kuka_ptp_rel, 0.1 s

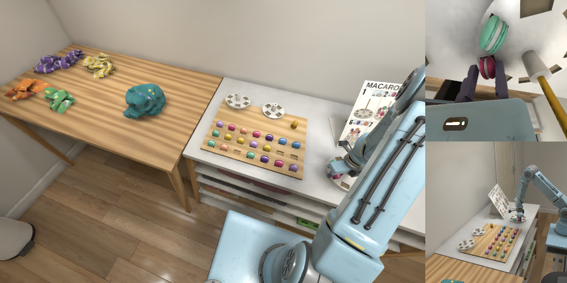R joints 11 43 -14 117 17 26 100, 479 -168 39, 0 -1 -100, 51 -86 1, 32. Torso joints 535. Base. Camera 8 209 712, 54 20 -82, 34 -94 0

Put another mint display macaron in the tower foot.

PTP_REL {A1 -0.57, A2 -1.11, A3 -0.74, A4 0.12, A5 -0.66, A6 1.24, A7 -0.02}
GRIP(38.6)
